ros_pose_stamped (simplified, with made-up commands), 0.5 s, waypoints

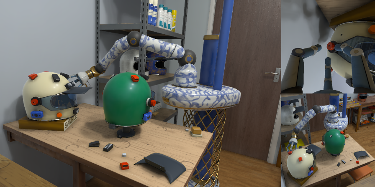R 700 -387 186, 89 -1 -46, 10 98 18, 42, tips 0 -29 147, 25 14 146, -25 14 146. Base. Camera 908 915 429, -49 -84 -21, -87 49 5
pose: {position: {x: 0.6995, y: -0.3873, z: 0.1863}, orientation: {x: 0.090, y: 0.849, z: 0.050, w: 0.518}}
gripper: {position: 0.0415}
thumb: {thumb_x: 0.0000, thumb_y: -0.0288, thumb_z: 0.1465}
index: {index_x: 0.0254, index_y: 0.0144, index_z: 0.1464}
middle: {middle_x: -0.0247, middle_y: 0.0139, middle_z: 0.1464}
base: {forward: 0.0000, left: 0.0000, turn_left: 0.000}

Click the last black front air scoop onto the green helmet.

pose: {position: {x: 0.6637, y: -0.3369, z: 0.2640}, orientation: {x: -0.058, y: 0.875, z: -0.034, w: 0.480}}
thumb: {thumb_x: 0.0000, thumb_y: -0.0288, thumb_z: 0.1466}
index: {index_x: 0.0252, index_y: 0.0138, index_z: 0.1463}
middle: {middle_x: -0.0247, middle_y: 0.0140, middle_z: 0.1465}
